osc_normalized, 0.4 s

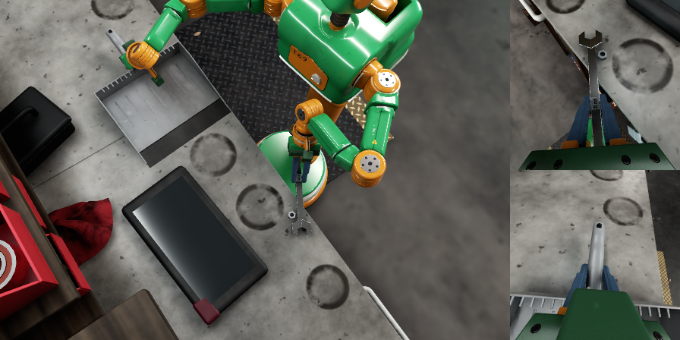R 414 -432 1061, -7 -62 -78, -100 10 1, 27. L 313 175 1034, 32 35 -88, 73 -68 0, 18. Camera 722 304 2207, -27 -19 -94, -71 70 6

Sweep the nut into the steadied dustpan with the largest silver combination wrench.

[-0.003, 0.003, -0.003, 0.005, -0.001, 0.005, 0.49, 0.098, -0.064, -0.005, 0.011, 0.003, -0.409, 1.00]
